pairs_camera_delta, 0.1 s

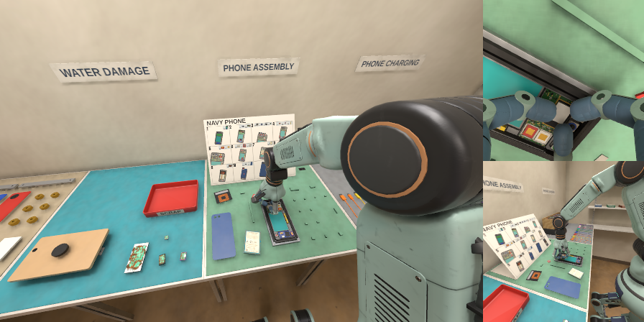R 114 185 657, 0 77 63, -16 -62 76, 16, tips 0 -16 132, 14 7 132, -14 8 132. Base. Camera 576, 0 -77 -64

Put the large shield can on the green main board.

position x=+0 y=+0 z=+0 grip=-1 thumb thumb_x=+0 thumb_y=-1 thumb_z=+0 index index_x=+1 index_y=+0 index_z=+0 middle middle_x=-1 middle_y=+0 middle_z=+0 | base forward=+0 left=+0 turn_left=+0.0
